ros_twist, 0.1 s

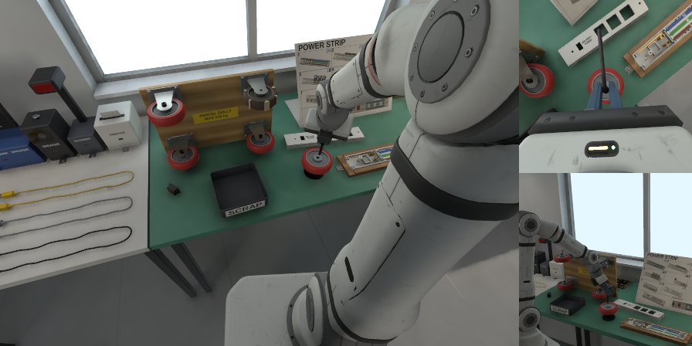R 501 -69 148, 37 -16 -92, -39 -92 0, 12. Camera -1 146 633, 62 -3 -78, -5 -100 0

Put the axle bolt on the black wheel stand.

twist: {linear: {x: 0.008, y: 0.009, z: -0.037}, angular: {x: -0.10, y: -0.16, z: 0.00}}
gripper: {position: 0.000}
